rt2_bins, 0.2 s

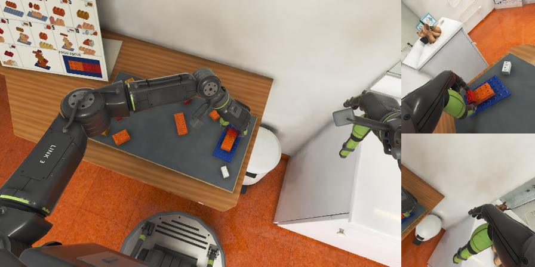R 489 -314 1063, 0 0 -100, 100 0 0, 96, tips 15 -12 123, 21 106 124, 4 106 125, -13 107 122, -28 104 102. L 513 -86 801, 0 -1 -100, 10 100 -1, 19, tips 15 -23 124, 15 -69 126, 7 -45 63, -10 -42 56, -22 -41 51. Base. Camera 193 -85 1563, 34 12 -93, 32 -95 0

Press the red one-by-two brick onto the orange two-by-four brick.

0 128 128 128 128 128 128 0 128 128 128 128 128 128 128 128 128 128 128 128 128 128 128 128 129 131 128 128 128 181 128 130 128 128 123 128 128 129 134 128 130 130 128 130 130 128 128 128
